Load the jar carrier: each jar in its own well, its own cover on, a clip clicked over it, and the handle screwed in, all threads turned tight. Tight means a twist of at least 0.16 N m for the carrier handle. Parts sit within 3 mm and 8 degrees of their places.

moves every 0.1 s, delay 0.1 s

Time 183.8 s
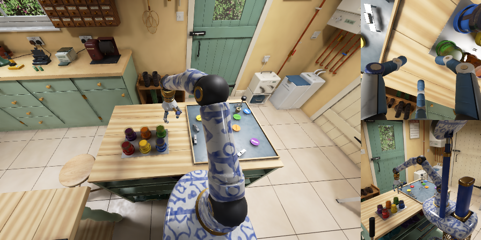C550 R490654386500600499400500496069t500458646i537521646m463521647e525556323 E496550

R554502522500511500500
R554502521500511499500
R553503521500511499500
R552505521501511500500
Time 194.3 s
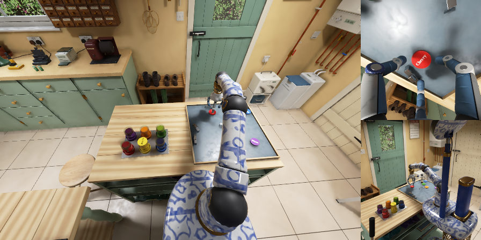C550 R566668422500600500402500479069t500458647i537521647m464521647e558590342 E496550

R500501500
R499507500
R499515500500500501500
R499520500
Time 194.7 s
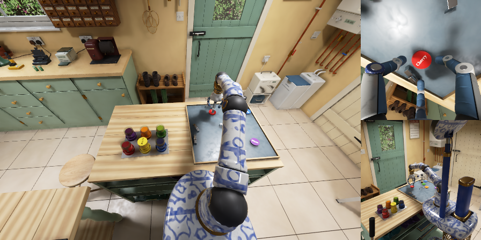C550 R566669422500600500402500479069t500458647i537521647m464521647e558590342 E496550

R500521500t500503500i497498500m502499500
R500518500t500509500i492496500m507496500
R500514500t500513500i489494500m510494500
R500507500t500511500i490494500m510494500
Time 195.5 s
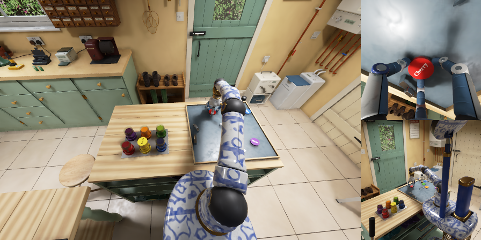C550 R566679422500600500402500479052t500467647i529517647m470517647e558595343 E496550

hold
Rm513493496
hold
R500498500
R499490499
R497480498
R486476492
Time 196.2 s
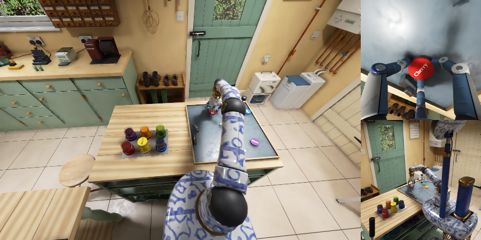C550 R565678421500600500402500479050t500467646i529517646m471517646e558594343 E496550

R474477485500499500500
R463480478500497500500
R455483474500495500500
R452486473499495500500
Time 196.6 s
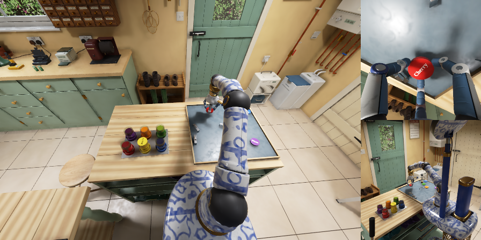C550 R556668416500600501403500478050t500467646i529517646m471517646e556579338 E496550

R451488472499495500500
R451490472499496501500
R450490472499496501500
R451490473500496500500
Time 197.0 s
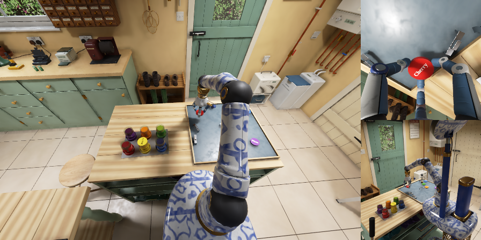C550 R535663404500600501404500471050t500467646i529517646m471517646e548565331 E496550

R451490473500496500500
R451490472499496500500
R451490472499496501500
R451490472500496501500
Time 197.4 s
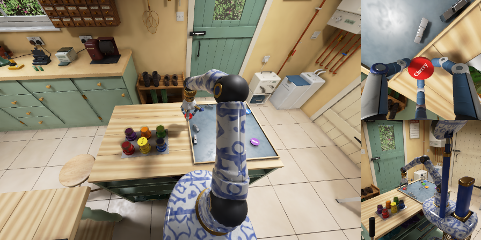C550 R514659392500600501406501465050t500467646i529517646m471517646e539557325 E496550

R451490472500496500500
R451491472499496500500
R451491473499496500500t500510497i487491495
R451490473500496500500
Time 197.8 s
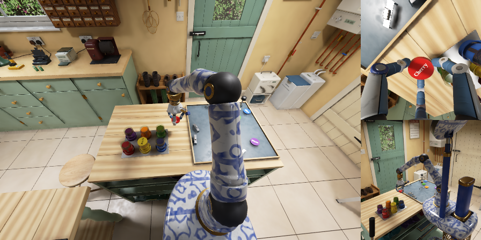C550 R493655380500600501408501460050t500467646i529517646m471517646e530552320 E496550

R451490472500496501500
R451490472500496501500
R451490473500496500500
R451490472500496500500
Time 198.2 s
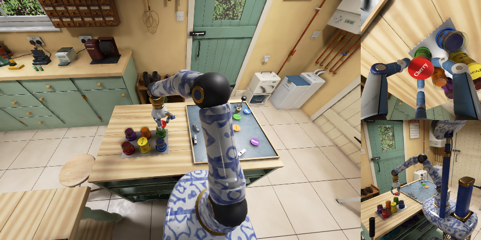C550 R472651369500600501411501454050t500467646i529516646m471517646e521550315 E496550

R451491472500496500500
R451491472499496501500
R451491473500496501500
R451493472500496500500
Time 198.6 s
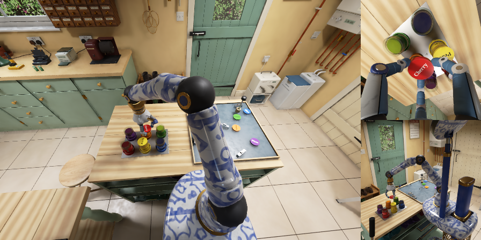C550 R451647357500600501414501449050t500467646i529516646m471517646e512551313 E496550

R451497472500496500500
R455505474500496501500
R462512478500497501500
R475517486
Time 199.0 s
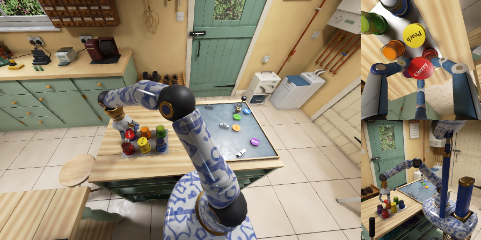C550 R431646345501600501417501444050t500467646i529516646m471517646e500556311 E496550

R487518493
R495512497
hold
hold
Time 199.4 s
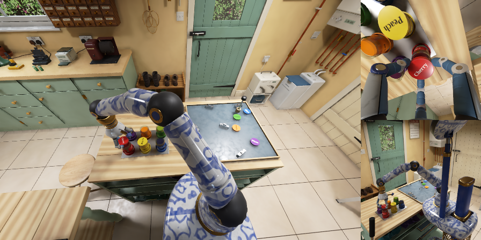C550 R424653341500600501418501443050t500467646i529516646m471517646e494561311 E496550

hold
R501504501
R501509501
R501511501
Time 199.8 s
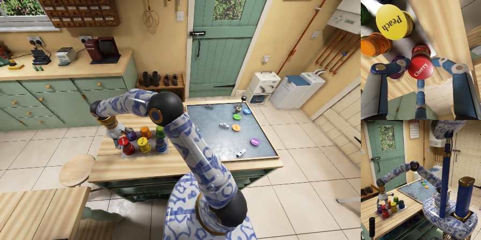C550 R424654341500600501418501443050t500467646i529516646m471517646e494561311 E496550

R500511500
R500510500
R500509500t500508498i490494497m510494497
R500505500t500503499i497498499m503498499
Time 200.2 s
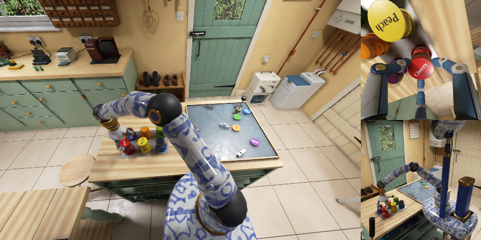C550 R424659341500600501418501443050t500467646i529516646m471517646e493563312 E496550

Rt500499500i501500500m499500500
Rt500499500i501501500m499501500
Rt500498500i501501500m499501500
Rt500498500i502501500m498501500
Rt500496500i504502500m496502500
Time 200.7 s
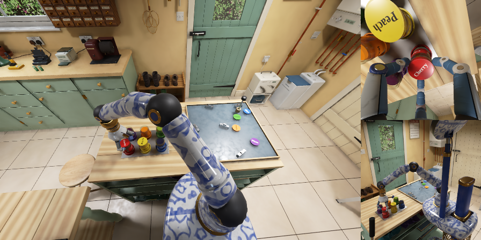C550 R424660341500600501418501443055t500465646i531518646m469518646e492564312 E496550

Rm497502500
Rt500497500
hold
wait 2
R501489500t500497500i502502500m497502500
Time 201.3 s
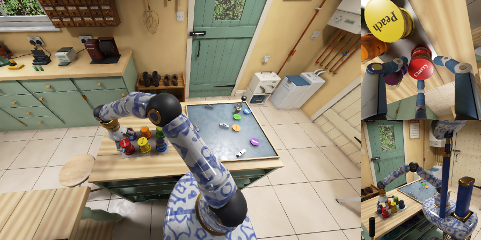C550 R424660341500600501418501443063t500460646i534520646m466520646e492564312 E496550

R504478501
R514472503m498501500
R526474506
R539481510500506500500
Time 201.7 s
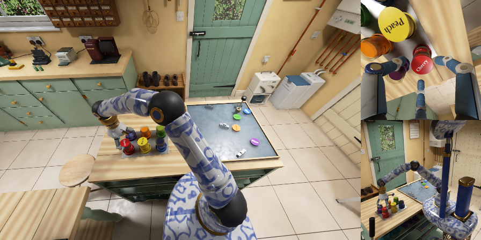C550 R426652342500600501418501443068t500458646i536521646m464521646e496559311 E496550

R548489512499512500500
R553496513499513499500
R554501512499512499500
R554503512500511499500
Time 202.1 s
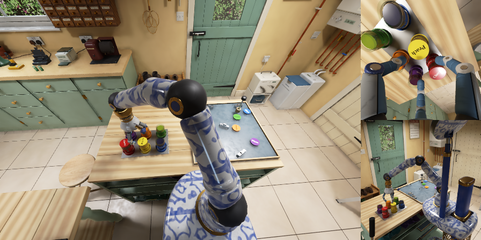C550 R445647346500600501411500454068t500458646i536521646m464521646e509550308 E496550

R554504513500510500500
R553505513499510500500
R553506512499510499500
R553505512500510499500
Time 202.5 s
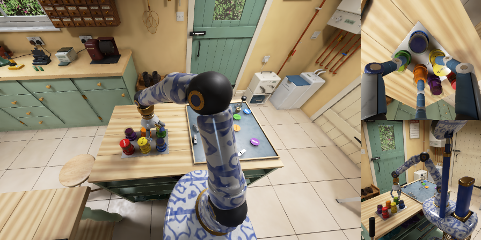C550 R468649352499600501405500469068t500458646i536521646m464521646e520544305 E496550

R553505513500510499500
R553505513500510499500
R553505513500510500500
R553505512500510500500
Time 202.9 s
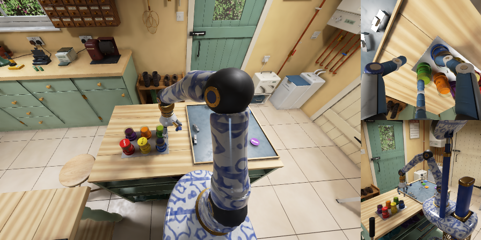C550 R490651357500600500401500484068t500458646i536521646m464521646e529541303 E496550

R554505512499510499500
R553505513500510499500
R553506512500510499500
R553505512500510500500
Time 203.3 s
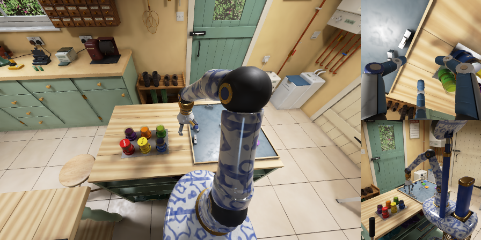C550 R513654362500600500400500498068t500458646i536521646m464521646e536540303 E496550

R553505513500510500500
R553505512500510499500
R553505512500510499500
R553505513500510499500
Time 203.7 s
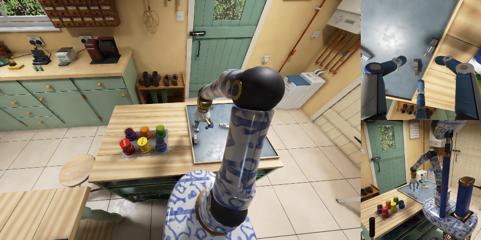C550 R535656368500600500401500513068t500458646i536521646m464521646e544542305 E496550

R553506512500510500500
R553506512500510500500
R553505512501510499500
R553505512501511499500
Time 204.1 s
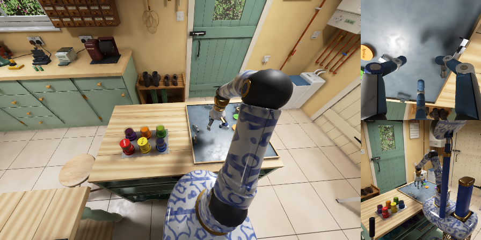C550 R558658373499600499404499528068t500458646i536521646m464521646e552545310 E496550

R552505512500511499500
R553506512500511500500
R553508513500511500500
R550510512501511499500
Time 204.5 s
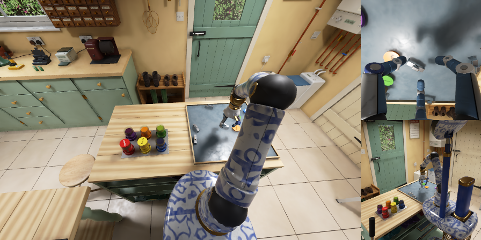C550 R581661378499600499410500543068t500458646i536521646m464521646e562551314 E496550

R545512511501510499500
R534513508
R522513504
R510508502
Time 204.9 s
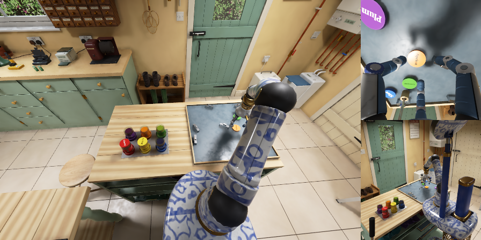C550 R599666383499600500416500554068t500458646i536521646m464521646e571561320 E496550

hold
hold
hold
hold
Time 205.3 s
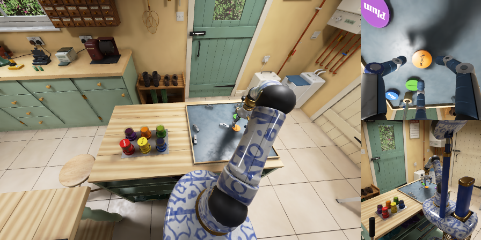C550 R602668383500600500416500554068t500458646i536521646m464521646e572562321 E496550

R498508500
R497516500
R498520500
R499520499t500502500i498498500m502499500
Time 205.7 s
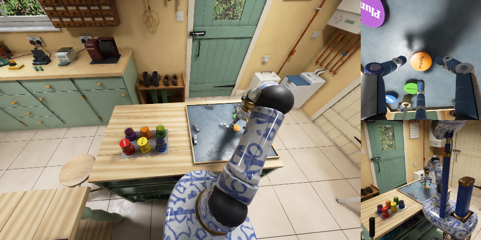C550 R601672383500600500416500554068t500458646i536521646m464521646e572564322 E496550

R500517499t500508500i493496500m507496500
R500513500t500512500i490494500m510494500
Rt500512500i490494500m510494500
R500502500t500503499i496498499m504498499
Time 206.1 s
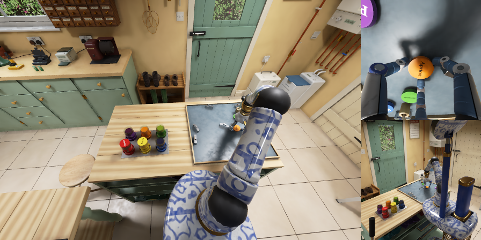C550 R601679383500600500416500554053t500466647i530517647m470517647e574567324 E496550

Rt500505498i492495497m508495497
Rt500509497i487492495m513492495
Rt500510497i487492495
Ri487493496
Rm513493496
hold
R500498500
